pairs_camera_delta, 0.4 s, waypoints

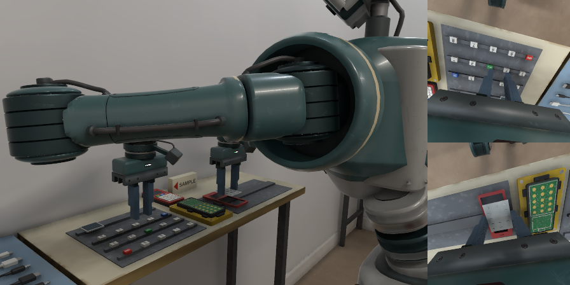R 40 128 957, -2 98 17, -64 12 -76, 49. L -156 148 729, -3 98 18, -65 12 -75, 23. Base. Camera 341, 2 -98 -17

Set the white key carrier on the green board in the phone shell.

R: position x=-50 y=+13 z=-71 rotation rx=-0.2 ry=+0.1 rz=+0.4 grip=-4 | L: position x=+0 y=+1 z=+0 rotation rx=-0.1 ry=+0.1 rz=-0.8 | base forward=-1 left=+0 turn_left=+0.0
